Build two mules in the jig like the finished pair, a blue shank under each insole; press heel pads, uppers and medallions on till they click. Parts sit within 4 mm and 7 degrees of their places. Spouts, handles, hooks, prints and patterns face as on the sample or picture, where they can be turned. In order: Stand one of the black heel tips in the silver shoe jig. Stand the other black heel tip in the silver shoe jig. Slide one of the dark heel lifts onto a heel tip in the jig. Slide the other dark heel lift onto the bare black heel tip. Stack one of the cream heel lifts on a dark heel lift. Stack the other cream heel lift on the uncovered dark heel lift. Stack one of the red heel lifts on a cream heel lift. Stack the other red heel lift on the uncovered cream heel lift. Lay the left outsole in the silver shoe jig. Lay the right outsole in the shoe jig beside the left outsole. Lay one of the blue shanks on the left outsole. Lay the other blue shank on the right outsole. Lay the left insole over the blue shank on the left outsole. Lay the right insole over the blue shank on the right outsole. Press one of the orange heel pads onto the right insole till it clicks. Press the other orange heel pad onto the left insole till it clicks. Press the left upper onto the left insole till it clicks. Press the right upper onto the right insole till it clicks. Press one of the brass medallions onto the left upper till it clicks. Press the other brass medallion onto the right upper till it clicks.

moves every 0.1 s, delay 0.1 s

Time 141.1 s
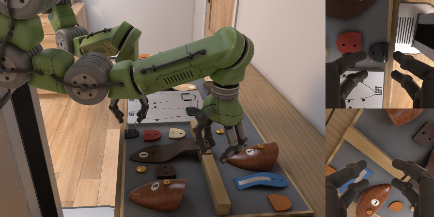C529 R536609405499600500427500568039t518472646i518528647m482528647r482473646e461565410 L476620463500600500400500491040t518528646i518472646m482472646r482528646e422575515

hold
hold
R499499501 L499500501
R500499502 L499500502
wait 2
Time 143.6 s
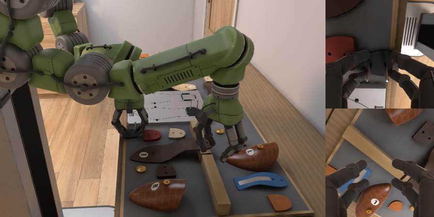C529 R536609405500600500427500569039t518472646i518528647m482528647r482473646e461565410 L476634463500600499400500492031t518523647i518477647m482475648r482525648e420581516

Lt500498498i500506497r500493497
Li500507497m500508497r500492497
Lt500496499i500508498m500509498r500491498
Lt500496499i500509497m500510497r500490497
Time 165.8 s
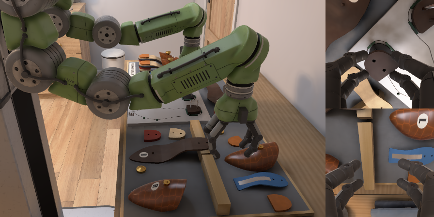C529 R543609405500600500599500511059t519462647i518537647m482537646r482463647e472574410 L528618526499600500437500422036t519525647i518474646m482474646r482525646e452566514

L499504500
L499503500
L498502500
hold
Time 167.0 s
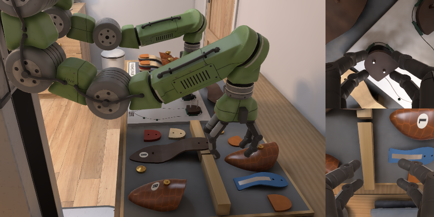C529 R544609405500600500599500511059t519462647i518537647m482537646r482463647e472574410 L527623526498600500438499422036t519525647i518474646m482474646r482525646e452567515

L499513500
L499510500t500497499i500503500m500505499r500498500
L499506500t500499500i500501500m500502500r500499500
L500504500t500501500i500499500m500499500r500501500
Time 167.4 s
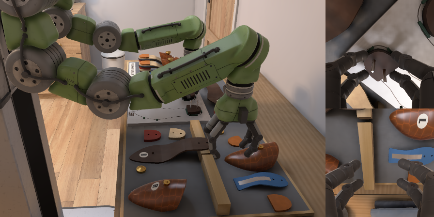C529 R544609405500600500599500511059t519462647i518537647m482537646r482463647e472574410 L527629526498600500438499422036t519526647i518473646m482474646r482525646e452570514

Lt500501500i500499500r500501500
Lt500502500i500498500m500498500r500502500
Lt500502500i500497500m500497500r500503500
Lt500506500i500494500m500494500r500506500
Li500496500m500496500
Lm500497500
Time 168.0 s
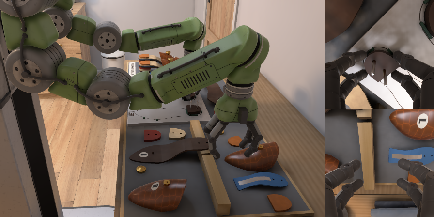C529 R544609405500600500599500511059t519462647i518537647m482537646r482463647e472574410 L528630526499600500438499422043t519529647i518470646m482470647r482529646e452570514

L499497500t499503500i500497500m500497500r500503500
L499492500t499504500i500496500m500495500r500505500
L498483499500501500500i500496500m500496500
L498471497500503500500t500502500
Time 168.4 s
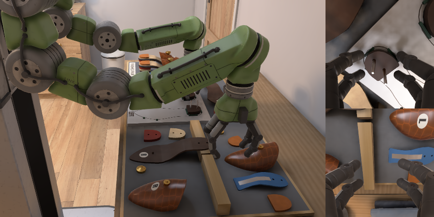C529 R544609405500600500599500511059t519462647i518537647m482537646r482463647e472574410 L528628526499600500438499422052t518534647i518466646m482466647r482534646e452570514

L497465491500508500500
L494471479500518500500e498493495
L491481467500529500500e495504491
L489492456500539500500
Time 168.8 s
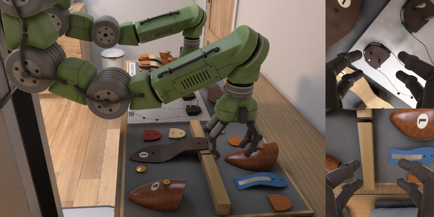C529 R544609405500600500599500511059t519462647i518537647m482537646r482463647e472574410 L527616522499600500428500431056t518536647i518464646m482464647r482537646e451566513

L488497449500544500500
R499499500 L486500446500547501500
L486500446499547501500
L487500446499547500500
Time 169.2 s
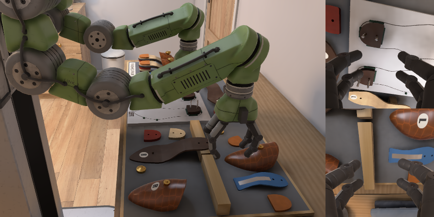C529 R543609405500600500599500511059t519462647i518537647m482537646r482463647e472574410 L522614502500600501401500484056t518536647i518464646m482464647r482537646e447568508

L487501447499547500500
L486501447499548501500
L487505448499546501500
L488515452499541500500
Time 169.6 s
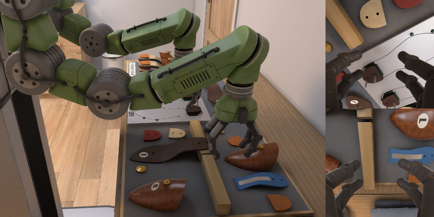C529 R543609405500600500599500511059t519462647i518537647m482537646r482463647e472574410 L517615480500600501413499550056t518536647i518464646m482464647r482537646e446570504

L490524462499533500500
L493531477499521500500
L497530489499511500500
L498522497
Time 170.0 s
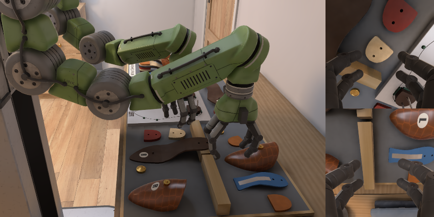C529 R544609405500600500599500511059t519462647i518537647m482537646r482463647e472574410 L514623464500600501446499584056t518536647i518464646m482464647r482537646e447576499

L499511500
L499504501
hold
hold
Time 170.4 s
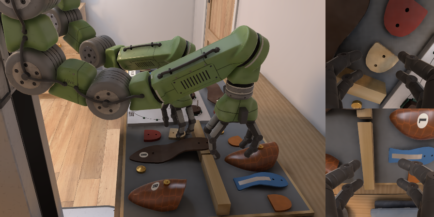C529 R544609405500600500599500511059t519462647i518537647m482537646r482463647e472574410 L513630463500600500449500586057t518536647i518464646m482464647r482537646e446579499

hold
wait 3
L498505501
L498510501
L498511501
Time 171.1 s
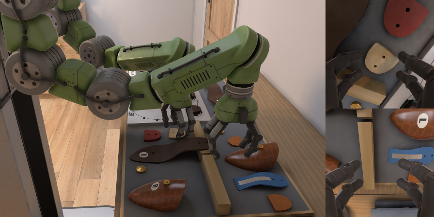C529 R543609405500600500599500511059t519462647i518537647m482537646r482463647e472574410 L513631463500600500449500586057t518536647i518464646m482464647r482537646e446579500

L499507500
L499505500
L499504500
hold
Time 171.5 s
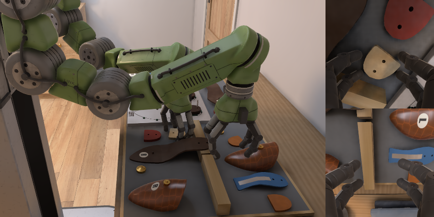C529 R543609405500600500599500511059t519462647i518537647m482537646r482463647e472574410 L513634463500600500449500586056t518536647i518464646m482464646r482537646e446580500

hold
Lt500497500i500502500m500503500r500497500
Lt500491500i500508500m500508500r500492500
Lt500488500i500512500m500512500r500488500
Lt500487499m500512500r500488500
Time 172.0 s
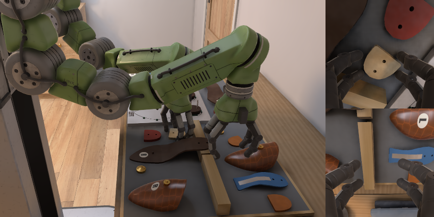C529 R543609405500600500599500511059t519462647i518537647m482537646r482463647e472574410 L513634463500600500449500586050t518533647i518467646m482467647r482533646e446580500

Lt500488499i500511500m500511500r500489500
Lt500498499i500503499m500504499r500497499
L499502501t500496498i500508497m500509497r500491497
Lt500493497i500512496m500513496r500487496
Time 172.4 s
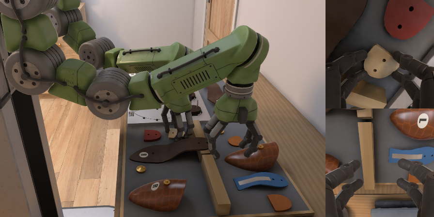C529 R543609405500600500599500511059t519462647i518537647m482537646r482463647e472574410 L513634463500600500449500586040t519528647i518472647m482472647r482528647e446580500

hold
Lm500511497
Lr500488497
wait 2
L499500501t500495499i500508498m500509498r500491498
L499497501t500499499i500503499m500504499r500496499
L499489501
L500480502i500504499
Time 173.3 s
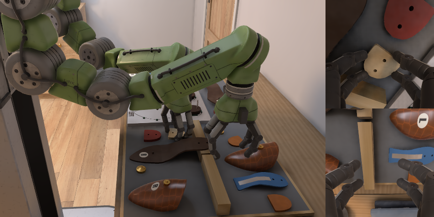C529 R544609405500600500599500511059t519462647i518537647m482537646r482463647e472574410 L513634463500600500449500586039t519528646i518473646m482473646r482528646e446580500

L502472507t499498500r500494499
L506467515500498500500
L513468528500495500500
L520473541500493501500
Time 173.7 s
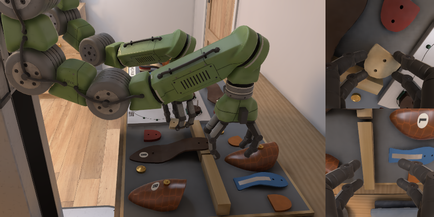C529 R543609405500600500599500511059t519462647i518537647m482537646r482463647e472574410 L515624466500600500448500586040t519529646i518473646m482472646r482529646e447576500

L524482550500492501500
L526489552500491500500
L523498548501492500500
L519502540501494499500
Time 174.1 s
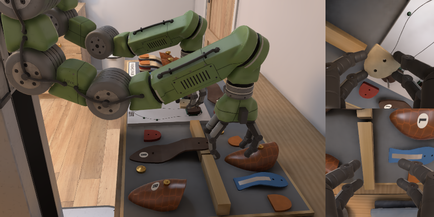C529 R544609405500600500599500511059t519462647i518537647m482537646r482463647e472574410 L524616485499600499439500579040t518529646i518473646m482472646r482529646e452571504

L512504526501496499500
L506503513
L501502505
hold
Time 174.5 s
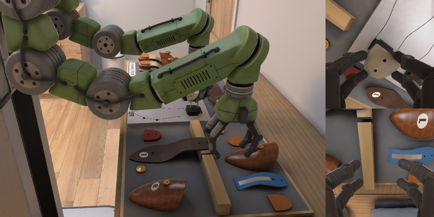C529 R544609405500600500599500511059t519462647i518537647m482537646r482463647e472574410 L530617497500600500434500575040t518529646i518473646m482472646r482529646e455572507

hold
hold
L499500500500499500500
hold
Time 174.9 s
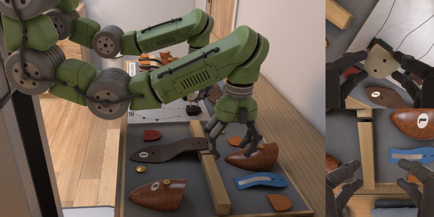C529 R543609405500600500599500511059t519462647i518537647m482537646r482463647e472574410 L530617497500600500434500575040t518529646i518473646m482472646r482529646e455572507

L499501499501499500500
L499502499502499499500
L499504499
L499504500
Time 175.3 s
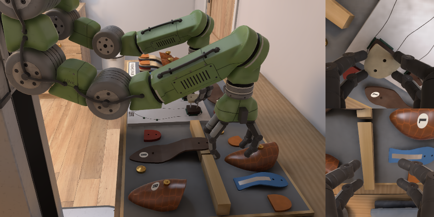C529 R544609405500600500599500511059t519462647i518537647m482537646r482463647e472574410 L530618497501600502433499574040t518529646i518473646m482472646r482529646e455572506

L499504500
L500503500
hold
L499500501
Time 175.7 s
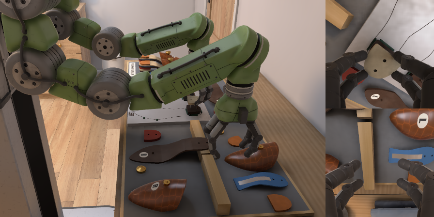C529 R543609405500600500599500511059t519462647i518537647m482537646r482463647e472574410 L530620496501600502433499574040t518529646i518473646m482472646r482529646e455573506

hold
hold
L499507500
L499515500
